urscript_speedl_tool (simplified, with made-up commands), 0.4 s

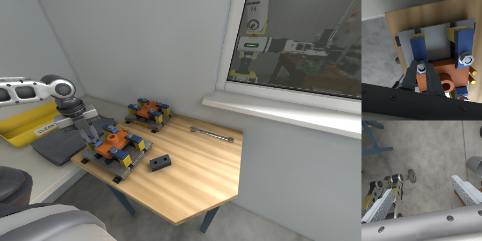R 477 250 -60, 0 100 0, 87 0 -50, 110. L -352 345 335, 0 100 1, 74 -1 67, 18. Base. Camera 456, 0 61 79, 100 0 0

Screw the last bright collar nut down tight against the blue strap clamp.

right: speedl(in_tool([0.000, 0.000, 0.000, 0.00, 0.00, 0.00]), a=5)
right: rq_move(0)
left: speedl(in_tool([0.001, 0.001, 0.000, 0.01, 0.01, 1.97]), a=5)
left: rq_move(255)
set_base([0.000, 0.000, 0.000])
